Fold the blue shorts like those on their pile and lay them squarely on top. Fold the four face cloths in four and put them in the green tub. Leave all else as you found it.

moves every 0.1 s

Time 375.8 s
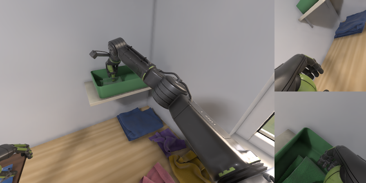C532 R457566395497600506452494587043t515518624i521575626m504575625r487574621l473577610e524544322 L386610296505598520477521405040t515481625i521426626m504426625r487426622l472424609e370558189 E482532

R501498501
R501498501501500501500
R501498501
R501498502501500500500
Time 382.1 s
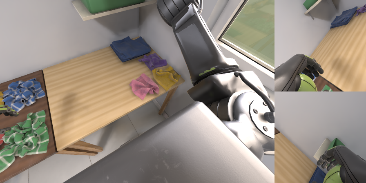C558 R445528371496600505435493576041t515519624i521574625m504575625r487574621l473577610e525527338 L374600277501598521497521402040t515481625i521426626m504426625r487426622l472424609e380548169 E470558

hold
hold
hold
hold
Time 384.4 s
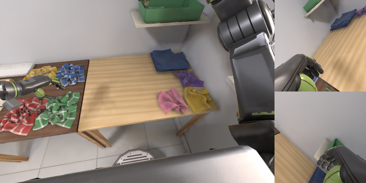C554 R501529379498600507468493594041t515519624i521574625m504575625r487574621l473577610e563528320 L402600322509597522458524413040t515481625i521426626m504426625r487426622l472424609e365547220 E492554

L517491517506506499500
L522490520508507498500
L527489524509507498500e501487528
L532489527510507498500
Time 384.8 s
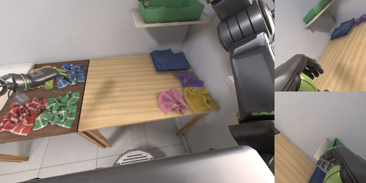C554 R501529379498600507468493594041t515519624i521574625m504575625r487574621l473577610e563528320 L410596332514594531450534420040t515481625i521426626m504426625r487426622l472424609e365541230 E492554

L537490530511507497500
L542491532512506495500
L548494534512505495500
L552496534512503494500e517500552
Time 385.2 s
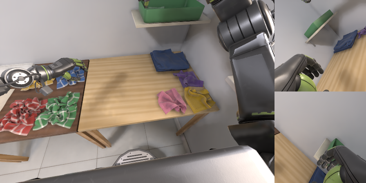C554 R501529379498600507468493594041t515519624i521574625m504575625r487574621l473577610e563528320 L428593347522587545445549432040t515481625i521426626m504426625r487426622l472424609e369538249 E492554

L556499533512501493500e520506551
L558505531511498493500e524514551
L561508528510496493500e530521552
L562513524508494494500e534528550
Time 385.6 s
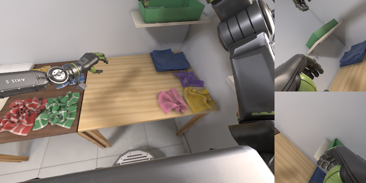C554 R501529379498600507468493594041t515519624i521574625m504575625r487574621l473577610e563528320 L453594363530576558452564440040t515481625i521426626m504426625r487426622l472424609e379543271 E492554

L563516518505492494500e538532545
L563520512502490495500e542536540
L563522505499489496500e547540535
L562523497496488497500e549541528
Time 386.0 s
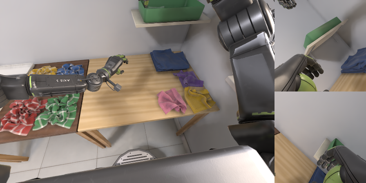C554 R501529379498600507468493594041t515519624i521574625m504575625r487574621l473577610e563528320 L479603370527572564466569437040t515481625i521426626m504426625r487426622l472424609e396557289 E492554

L559528489492489498500e550542521
L557527482489490500500e551540515
L554527475487491501500e551538509
L550526469485493502500e549536503
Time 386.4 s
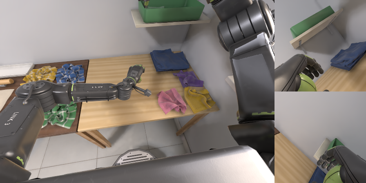C554 R501529379498600507468493594041t515519624i521574625m504575625r487574621l473577610e563528320 L504616363518581555478558422040t515481625i521426626m504426625r487426622l472424609e417574296 E492554

L547525464483495503500e547532499
L543522461482496504500e545528496
L538517460483498504500e541523493
L533514460484500504500e536519491
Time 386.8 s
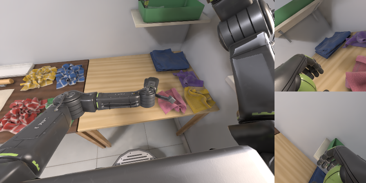C554 R501529379498600507468493594041t515519624i521574625m504575625r487574621l473577610e562528320 L523627347511594532481534408040t515481625i521426626m504426625r487426622l472424609e437587295 E492554

L528510462485501503500e531516491
L523507466486501503500e526513491
L518504471488502502500e522510492
L514502477491502502500e516506494
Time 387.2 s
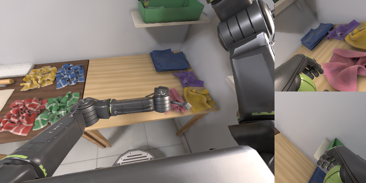C554 R501529379498600507468493594041t515519624i521574625m504575625r487574621l473577610e562528320 L534631332508599511478513403040t515481625i521426626m504426625r487426622l472424609e448593291 E492554

L509501484495502501500e511504496
L504499491497501501500
hold
hold
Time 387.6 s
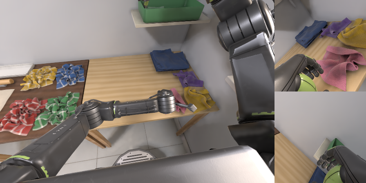C554 R501529379498600507468493594041t515519624i521574625m504575625r487574621l473577610e562528320 L537632327506600505476506403040t515481625i521426626m504426625r487426622l472424609e452594290 E492554

L499499499
hold
hold
L498499498
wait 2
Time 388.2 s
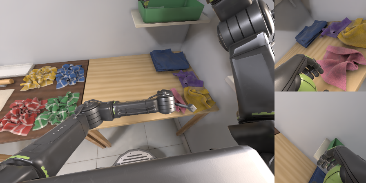C554 R501529379498600507468493594041t515519624i521574625m504575625r487574621l473577610e562528320 L536632327506600505476507403040t515481625i521426626m504426625r487426622l472424609e451594290 E492554

hold
L502502501500501500500t500497500i500501500m500501500r500502500l500502500
L506507503500502501500t500492499i500504500m500502500
L509512505500502502500t500496500i500502500m500501500
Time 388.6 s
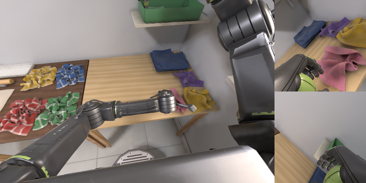C554 R501529379498600507468493594041t515519624i521574625m504575625r487574621l473577610e562528320 L538634328505600505475506403034t515476624i521428626m504427625r487427622l472425609e453594290 E492554

L511515506500502502500t499500500m500502500
L511516505500503502500t500503500m500501500
L509517504499503502500
L506518503499503502500t500501500
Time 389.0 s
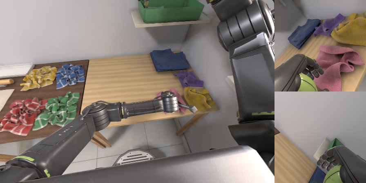C554 R501529379498600507468493594041t515519624i521574625m504575625r487574621l473577610e562528320 L542642331502600503470503405035t515478624i521428626m504428625r487428622l472425609e458594289 E492554

L504519502
L502520501
L501520501
L501515500
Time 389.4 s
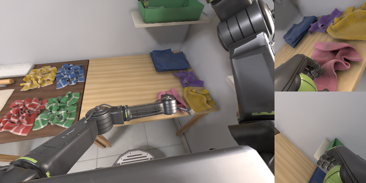C554 R501529379498600507468493594041t515519624i521574625m504575625r487574621l473577610e562528320 L543652332501600503469503405035t515478624i521428626m504428625r487428622l472425609e461596286 E492554

L500511499e503501499
L499505499
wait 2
L499499499
hold
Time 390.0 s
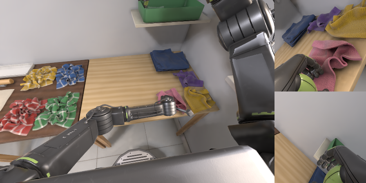C554 R501529379498600507468493594041t515519624i521574625m504575625r487574621l473577610e562528320 L544654332501600503469503405035t515478624i521428626m504428625r487428622l472425609e462597286 E492554

hold
L500500499
L500501499
L499502499
L499503499
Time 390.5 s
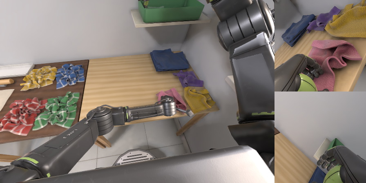C554 R501529379498600507468493594041t515519624i521574625m504575625r487574621l473577610e562528320 L544655332501600503469503405035t515478624i521428626m504428625r487428622l472425609e462597285 E492554

L499502499
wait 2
L499500499
L499501499
L499501499
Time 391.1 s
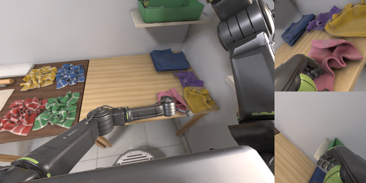C554 R501529379498600507468493594041t515519624i521574625m504575625r487574621l473577610e562528320 L544655332501600503469503405035t515478624i521428625m504428625r487428622l472425609e462597285 E492554

L499501499
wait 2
L499501499
Li500501500
L499502499
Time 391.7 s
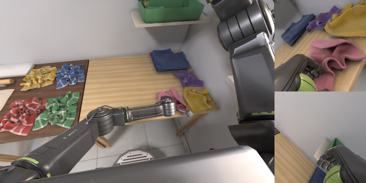C554 R501529379498600507468493594041t515519624i521574625m504575625r487574621l473577610e562528320 L544656332501600503469503405035t515478624i521429625m504428625r487428622l472425609e462597285 E492554

hold
L499503499m500499500
Li500499500
hold
Lt501499500
hold
Li500499500
Lt501495500i500504500m500504500r500506500l500504500
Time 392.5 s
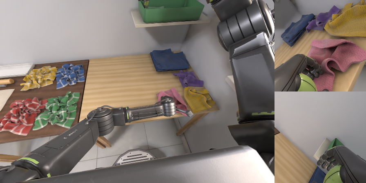C554 R501529379498600507468493594041t515519624i521574625m504575625r487574621l473577610e562528320 L544656332501600503469503405035t514478624i521429625m504428625r487428622l472425609e463597285 E492554

hold
Li500504500m500505500r500506500l500505500
Lt500495500i500505500m500505500r500506500l500505500
Li500505500r500506500l500505500
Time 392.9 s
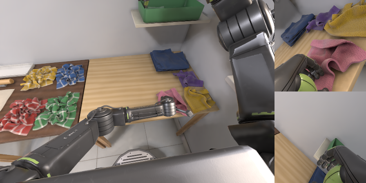C554 R501529379498600507468493594041t515519624i521574625m504575625r487574621l473577610e562528320 L544656332501600503469503405028t515476624i521433625m504433625r487435622l472431609e463597285 E492554

Lt500495500i500505500m500505500r500506500l500506500
Lt501494500i500505500m500505500r500506499l500506500
Lt501494500i500505500r500506499l501506500
Lt501494500i500505500m500505500r500506500l501506500
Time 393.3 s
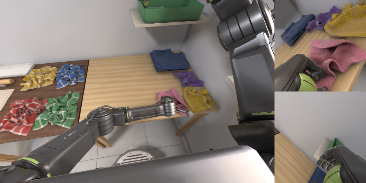C554 R501529379498600507468493594041t515519624i521574625m504575625r487574621l473577610e562528320 L544656332501600503469503405018t514472625i521439626m504439625r487442621l472438609e463597285 E492554

Lt501493500i500506500m500505500r500505500l500506500
Lt500493500i500506500m500505500r500505500l500506500
Lt500493499i500506499m500505500r500505500l500506500
Lt500492499i500507499m500505500r500505500l500506500
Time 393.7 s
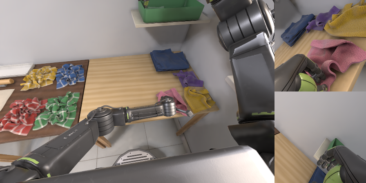C554 R501529379498600507468493594041t515519624i521574625m504575625r487574621l473577610e562528320 L544656332501600503469503405007t514466625i521445626m504444625r487449622l472445610e463597285 E492554

Lt501493499i500506499m500505500r500504500l500506500
Lt501494500m500505500
Lt501494500i500505499m500505500
Lt501498500i500503500m500504500r500501500
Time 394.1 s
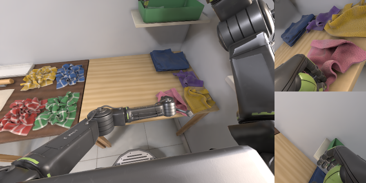C554 R501529379498600507468493594041t515519624i521574625m504575625r487574621l473577610e562528320 L544656332502600503469503405000t514462625i521450625m504449626r487453622l472451610e463597285 E492554

Lt502485495i499506498m501505498
Lt503473489i498512495m501508496
Lt504466484i498515493m501511494
hold
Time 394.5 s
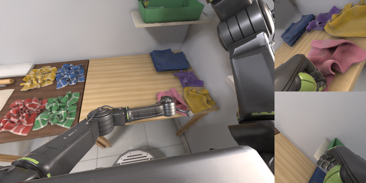C554 R501529379498600507468493594041t515519624i521574625m504575625r487574621l473577610e562528320 L544656332502600503469503405000t514460625i520454624m503449626r487453622l472451610e463597285 E492554

hold
hold
Lm503508496
hold
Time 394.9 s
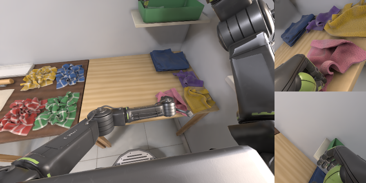C554 R501529379498600507468493594041t515519624i521574625m504575625r487574621l473577610e562528320 L544656332501600503469503405000t512456624i521453624m503452625r487453622l472451610e463597285 E492554

hold
hold
hold
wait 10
L498499498500501500500
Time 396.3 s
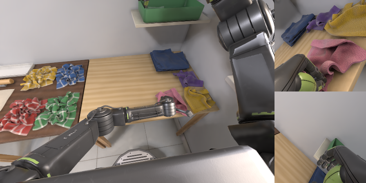C554 R501529379498600507468493594041t515519624i521574625m504575625r487574621l473577610e562528320 L544656332501600503469503405000t513457624i521453625m505452625r487453622l472451610e463597285 E492554

L497495498
L496491498501502500500m500509495
L495487497501503500500
L495484497501503500500
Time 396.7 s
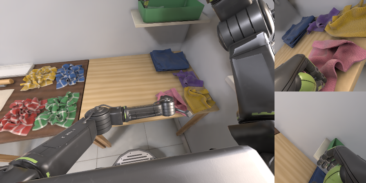C554 R501529379498600507468493594041t515519624i521574625m504575625r487574621l473577610e562528320 L542653331501600504466504406000t513456624i521453625m505451626r487453622l472451610e459597286 E492554

L495484497500503500500t506472486
L495485497500503499500
L495486497500503499500
L496488498501502500500t502501500i500498500m500499499r500496500l500496500
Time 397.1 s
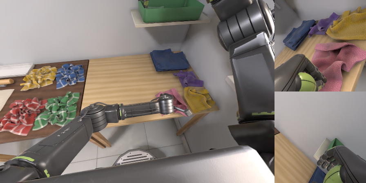C554 R501529379498600507468493594041t515519624i521574625m504575625r487574621l473577610e562528320 L541646331502600504462505407000t513455623i521453625m504451626r487453622l472451610e455596288 E492554

L497491498501502500500t502501501
L498495498500501500500t503492497i499503498m500501498
Lt504479492i499511496m500505497
Lt503486495i499508497m500504498
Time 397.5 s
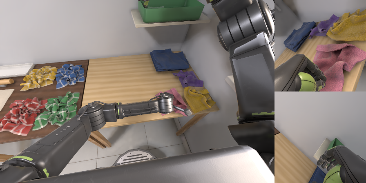C554 R501529379498600507468493594041t515519624i521574625m504575625r487574621l473577610e562528320 L540644330502600505461505408000t514455624i521449626m504450625r487449622l472448610e454595289 E492554

Lt502497499i500503499m500501500
Lt501501500i499501499
Lm500501500
Lt501499499
Lt501497498i500502499m500501499
Lt501497499
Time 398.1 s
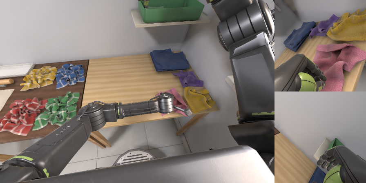C554 R501529379498600507468493594041t515519624i521574625m504575625r487574621l473577610e562528320 L540644330502600505461505408000t514457623i522448625m504450625r487449622l472447610e454595289 E492554

L499499498
L498502497500501500500i500502500
L497505495t501498499e498499501
L497509493499502501500
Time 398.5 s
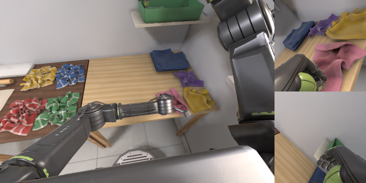C554 R501529379498600507468493594041t515519624i521574625m504575625r487574621l473577610e562528320 L540646329502600504460505409000t514457623i522448626m504449625r487449622l472447610e454595289 E492554

L497511492498502501500
L497512492498502500500
L497512494499502500500
L497513496
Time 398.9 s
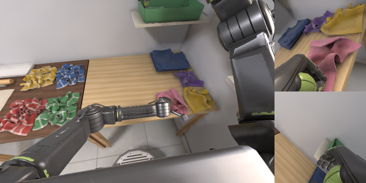C554 R501529379498600507468493594041t515519624i521574625m504575625r487574621l473577610e562528320 L539652326501600502457502410000t514457623i522449626m504450625r487449622l472447610e453597287 E492554

L498512497500501500500
L498510498
L499506498
L499502499500500500500t502491497i499508497m501506499r500504500l500504500
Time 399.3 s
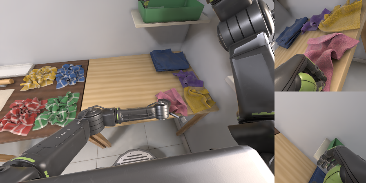C554 R501529379498600507468493594041t515519624i521574625m504575625r487574621l473577610e562528320 L539656326501600502456502410000t514457623i522449626m504450625r487449622l472448610e453599286 E492554

Lt503480491i498514494m501509497
Lt504472487i497518492m501510496
hold
hold
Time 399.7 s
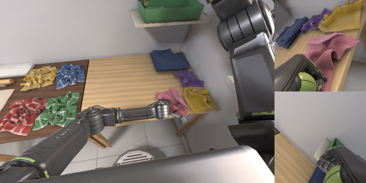C554 R501529379498600507468493594041t515519624i521574625m504575625r487574621l473577610e562528320 L539656326501600502456502410000t514453622i522451625m504452626r487453622l472451610e453599286 E492554

L494501498500501500500t505475488i497517492
L488501499500502500500i497517492
L480502500500503501500
L475502500499504501500
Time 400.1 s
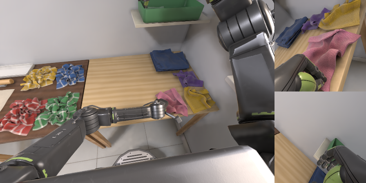C554 R501529379498600507468493594041t515519624i521574625m504575625r487574621l473577610e562528320 L533656326501600502453502412000t513452623i521450626m504451626r487453622l472451610e448599287 E492554

L473502500499505500500e472496504
L473502501500505500500
L473502502500505500500t505476487
L473502502499504501500
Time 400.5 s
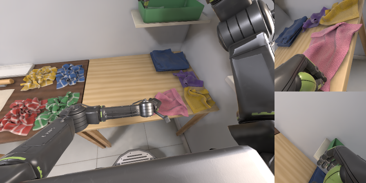C554 R501529379498600507468493594041t515519624i521574625m504575625r487574621l473577610e562528320 L523656327501600502446502416000t513452623i521450625m504451626r487453622l472451610e436598287 E492554

L473502503499504501500
L474502504500504500500
L473502505500503500500
L473502506499502500500
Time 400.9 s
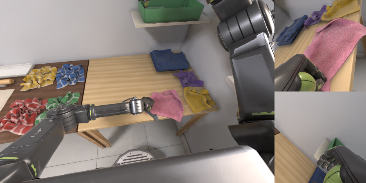C554 R501529379498600507468493594041t515519624i521574625m504575625r487574621l473577610e562528320 L512656329502600502442502419000t513452623i521450625m504451626r487453622l472451610e426596287 E492554

L474502507499503501500e479490501
L474503507500503501500e480489502
L474503507500503500500
L474502507500503500500
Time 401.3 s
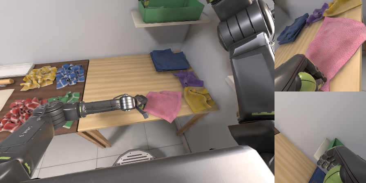C554 R501529379498600507468493594041t515519624i521574625m504575625r487574621l473577610e562528320 L502655332502600502438503422000t513452623i521450625m504451626r487453622l472451610e417591287 E492554

L473503508500503501500
L474503508499503501500
L475503509499502501500
L475503509500502500500
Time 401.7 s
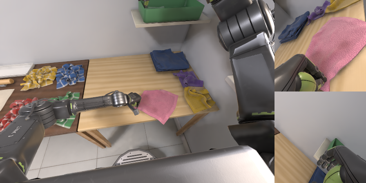C554 R501529379498600507468493594041t515519624i521574625m504575625r487574621l473577610e562528320 L493655336502600502435502424000t513452623i521450625m504451626r487453622l472451610e410587286 E492554

L475503508
L474503509
L475503510499500501500
L475503510
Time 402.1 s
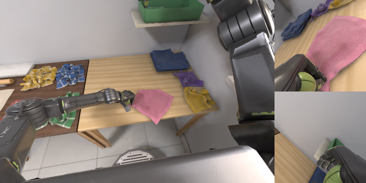C554 R501529379498600507468493594041t515519624i521574625m504575625r487574621l473577610e562528320 L483655340502600501434502425000t513452623i521450625m504451626r487453622l472451610e404584285 E492554

L475503510500501501500
L475503510
L476503510e493488502
L475503511
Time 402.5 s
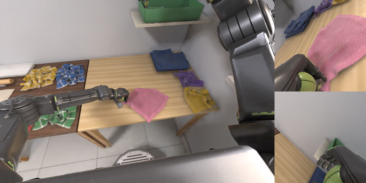C554 R501529379498600507468493594041t515519624i521574625m504575625r487574621l473577610e562528320 L473655345502600502433503426000t513452623i521450625m504451626r487453622l472451610e400579285 E492554

L475503511
L476503511499501501500
L476503511
L476503511
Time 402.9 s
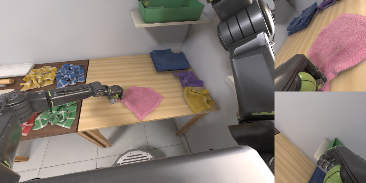C554 R501529379498600507468493594041t515519624i521574625m504575625r487574621l473577610e562528320 L464655350501600501432502427000t513452623i521450625m504451626r487453622l472451610e397574285 E492554

L476503511500500500500
L476503511
L477503510
L477503510
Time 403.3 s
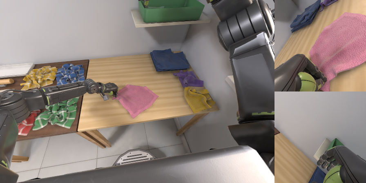C554 R501529379498600507468493594041t515519624i521574625m504575625r487574621l473577610e562528320 L454655355502600502432503427000t513452623i521450625m504451626r487453622l472451610e396572284 E492554

L477503511
L477503511
L477503511
L477503511
